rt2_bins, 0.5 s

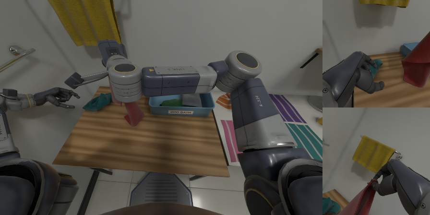R 491 200 401, 60 41 -69, 67 22 71, 0, tips 13 39 123, 16 57 124, 7 45 63, -10 43 56, -22 42 51. L 475 453 192, 8 -68 -73, -99 3 -13, 28, tips 16 -17 124, 15 -77 126, 6 -43 74, -10 -40 66, -21 -39 60. Base. Head 0 52. Camera 108 2 615, 61 0 -79, 0 -100 0

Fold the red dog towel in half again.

0 128 128 128 128 128 128 255 128 128 128 128 128 128 128 128 128 128 128 128 128 128 128 128 128 128 128 128 128 181 128 128 128 128 128 128 128 128 128 128 128 128 128 128 128 128 128 128 128 128
